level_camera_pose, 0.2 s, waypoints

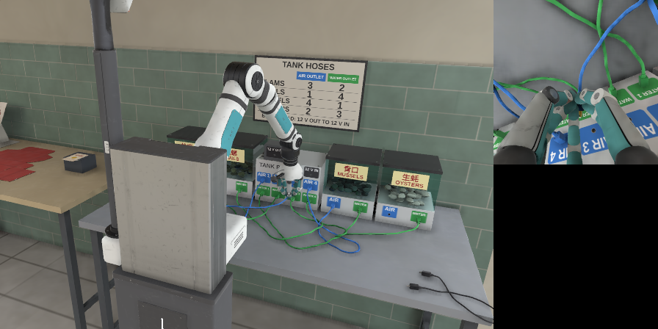R 195 654 1475, 7 98 19, 16 -20 97, 14, tips 0 -13 146, 9 -2 144, 11 14 146, -11 9 147, -6 -2 143. Base. Camera 751, 1 34 94, 100 -2 0
R549664619507598519516480597014t500500500i500500500m500500500r500500500l500500500 B500500500

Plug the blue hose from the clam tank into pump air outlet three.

R547664615507598519518480596000t500503499i499499500m497498498r506497498l498500502
